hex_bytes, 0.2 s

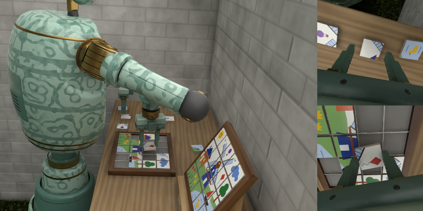R -2 664 1134, 0 100 0, 98 0 22, 47. L -134 669 1466, 0 100 -1, -5 1 100, 60. Base. Camera 1504, 2 40 91, 100 -5 0

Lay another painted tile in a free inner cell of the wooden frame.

6CE7C983C8167FC9859DA79681483A7F57F4867742800800800
